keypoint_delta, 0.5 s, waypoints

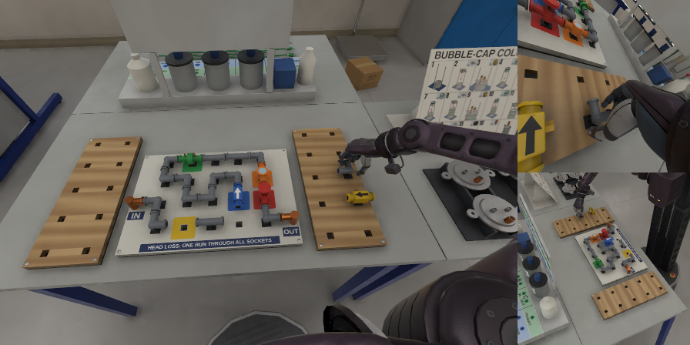R 260 522 416, 0 100 0, -75 0 66, 26, tips 13 12 105, 13 66 106, 5 37 62, -9 33 55, -18 33 50. Base. Head -18 53. Camera 560, 0 79 61, 100 0 0

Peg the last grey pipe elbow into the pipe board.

R500506500491499508510499491t500508500i500490500m500500499r500500500l500500500 B500500500
